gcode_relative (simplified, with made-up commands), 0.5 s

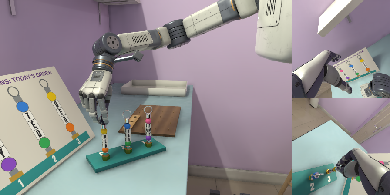R 530 1 140, 0 -1 -100, 0 100 -1, 0, tips 14 43 123, 25 49 125, 4 51 125, -9 40 58, -21 40 52. L 625 -19 495, 0 0 -100, -100 0 0, 96, tips 15 12 123, 21 -106 124, 4 -106 125, -13 -107 122, -28 -104 102. Camera 281 565 364, 21 -94 -26, -98 -21 -2

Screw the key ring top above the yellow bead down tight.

T1 G91 G1 X-0.4 Y-0.1 Z-0.7 A0.2 B0.1 C-49.0 S0.0
T1 M100 (thumb) 1.2 0.7 0.0
T1 M100 (index) -0.6 -1.2 -0.2
T1 M100 (ring) -0.9 0.7 -0.7
T2 G91 G1 X0.0 Y-0.1 Z0.0
